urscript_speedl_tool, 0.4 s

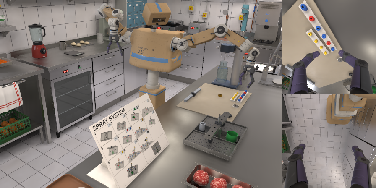R -206 484 1933, 0 100 0, 83 0 -56, 126, tips 0 -74 146, 0 74 147. L 761 641 1661, -10 99 -4, 43 0 -90, 52, tips 0 35 146, 0 -34 147. Base. Camera 774, 0 40 92, 100 -1 0

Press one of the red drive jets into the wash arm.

speedl(in_tool([-0.010, 0.000, 0.002, 0.00, 0.00, 0.00]), a=5) # right
rq_move(0) # right
set_thumb([0.000, 0.000, 0.000]) # right
set_index([0.000, 0.000, 0.000]) # right
speedl(in_tool([-0.001, -0.002, 0.025, -0.01, 0.00, -0.14]), a=5) # left
rq_move(183) # left
set_thumb([0.000, -0.017, 0.000]) # left
set_index([0.000, 0.022, -0.001]) # left
set_base([0.000, 0.000, 0.000])
